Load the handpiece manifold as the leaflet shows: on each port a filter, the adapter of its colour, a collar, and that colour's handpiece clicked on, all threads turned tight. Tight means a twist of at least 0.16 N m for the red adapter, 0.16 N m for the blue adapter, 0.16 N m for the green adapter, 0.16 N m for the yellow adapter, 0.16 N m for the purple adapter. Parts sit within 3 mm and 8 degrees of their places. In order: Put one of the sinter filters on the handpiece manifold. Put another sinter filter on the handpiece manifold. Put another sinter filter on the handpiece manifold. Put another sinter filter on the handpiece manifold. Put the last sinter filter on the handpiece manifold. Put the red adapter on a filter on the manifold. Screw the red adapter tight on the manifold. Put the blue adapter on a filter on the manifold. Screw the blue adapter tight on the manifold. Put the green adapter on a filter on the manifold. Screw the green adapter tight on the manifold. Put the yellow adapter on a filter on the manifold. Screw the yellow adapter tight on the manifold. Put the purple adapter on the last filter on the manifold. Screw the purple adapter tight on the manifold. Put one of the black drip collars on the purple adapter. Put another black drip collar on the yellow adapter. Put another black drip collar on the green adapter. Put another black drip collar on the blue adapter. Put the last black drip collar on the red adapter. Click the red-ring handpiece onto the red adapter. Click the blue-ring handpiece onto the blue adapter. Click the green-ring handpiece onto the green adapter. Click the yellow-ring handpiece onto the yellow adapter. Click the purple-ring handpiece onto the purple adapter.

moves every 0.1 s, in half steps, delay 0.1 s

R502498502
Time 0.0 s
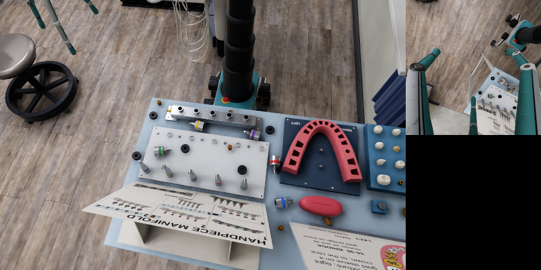C563 R390647419500600500598500478175t500404700i583548700m417548700e381591508

R519516494t500506500i495497500m505497500
R546544483t500512500i490494500m510494500
R576574471t500512500i490494500m510494500
R593594464t500511500i491495500m509495500
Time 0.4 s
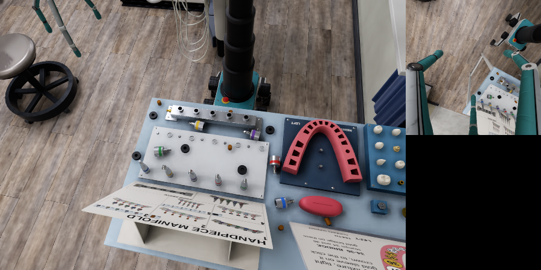C563 R394652417500600500597500478160t500413700i575543700m425543700e381591507

R602602460t500511500i490495500m510495500
R604606459t500511500i490495500m510495500
R606606457t500511500i491495500m509495500
R606608459t500511500i491494500m509494500
